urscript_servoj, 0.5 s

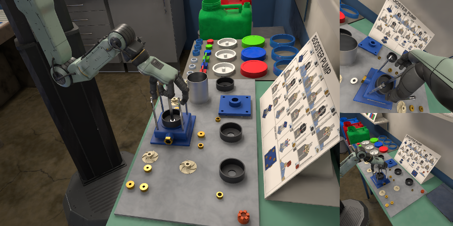R joints -37 -3 128 2 -88 -2, 417 284 971, 0 0 -100, 77 63 0, 92, tips 19 0 149, 31 111 150, 8 112 150, -13 49 80. Torso joints 730. Base. Camera 1186 -53 1548, -73 31 -61, 48 87 -13
servoj([-0.6416, -0.0549, 2.2333, 0.0291, -1.5290, -0.0361])
rq_move(50)
set_thumb([0.019, 0.000, 0.149])
set_index([0.031, 0.111, 0.150])
set_middle([0.008, 0.112, 0.150])
set_ring([-0.013, 0.049, 0.080])
set_torso([0.730])
set_base([0.000, 0.000, 0.0000])

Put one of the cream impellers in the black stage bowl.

servoj([-0.6418, 0.0590, 2.3524, 0.0298, -1.7663, -0.0296])
rq_move(49)
set_thumb([0.019, 0.001, 0.149])
set_ring([-0.013, 0.048, 0.079])
set_base([0.000, 0.000, -0.0003])
